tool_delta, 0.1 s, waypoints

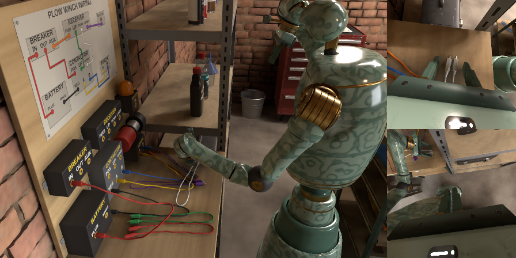R 310 376 1200, -34 94 2, 6 0 100, 6. L 9 776 1077, 19 77 61, 95 0 -30, 56. Base. Camera 794, 0 50 87, 100 0 0

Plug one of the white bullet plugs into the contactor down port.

R500500500500499501502 L501501496499500501500 B500500500
